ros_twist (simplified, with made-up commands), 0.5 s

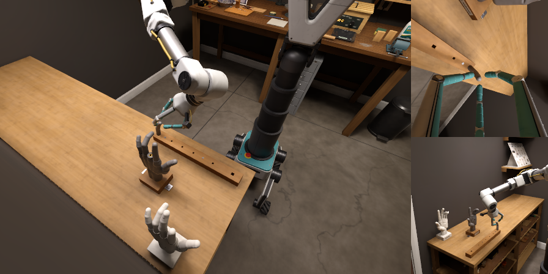R 458 -392 116, 9 -65 -75, 5 -75 66, 31, tips 0 -22 200, 19 11 200, -18 11 199. Base. Camera 871 -26 653, -60 -25 -76, -43 90 3

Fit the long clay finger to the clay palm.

twist: {linear: {x: -0.001, y: -0.011, z: -0.014}, angular: {x: -0.01, y: 0.00, z: -0.01}}
gripper: {position: 0.030}
thumb: {thumb_x: 0.000, thumb_y: 0.000, thumb_z: 0.000}
index: {index_x: 0.000, index_y: 0.000, index_z: 0.000}
middle: {middle_x: 0.000, middle_y: 0.000, middle_z: 0.000}
cmd_vel: {linear: {x: 0.000, y: 0.000}, angular: {z: 0.000}}
